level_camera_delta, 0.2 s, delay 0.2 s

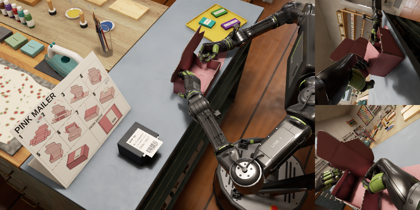R 203 1036 1060, -43 14 -89, -90 3 44, 0, tips 19 35 122, 17 53 122, 6 43 69, -10 40 61, -21 39 55. L 96 1010 874, -50 69 52, -36 38 -85, 47, tips 15 -18 124, 20 -77 125, 4 -84 125, -12 -84 121, -28 -86 109. Base. Camera 1955, -1 79 61, 100 1 0

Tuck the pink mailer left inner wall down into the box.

R500505500500500500511t497493502i498511503m500500499r500501498l500501500 L501504502500500500512t500508500i502490500m500501501r500500500l500500500 B500500500
